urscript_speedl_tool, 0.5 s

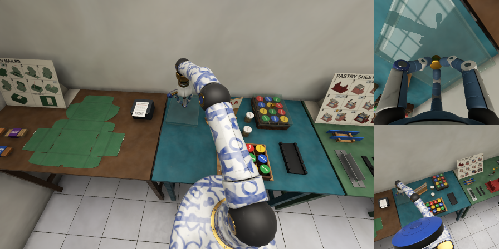R -17 687 644, 0 100 0, -9 0 100, 18, tips 0 -19 144, 14 8 143, -14 8 143. Base. Camera 795, 0 81 58, 100 0 0

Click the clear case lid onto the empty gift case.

speedl(in_tool([-0.030, -0.047, -0.216, -0.01, 0.00, 0.40]), a=5)
rq_move(249)
set_thumb([0.000, 0.002, -0.002])
set_index([0.000, 0.000, 0.000])
set_middle([0.000, 0.000, 0.000])
set_base([0.000, 0.000, 0.000])
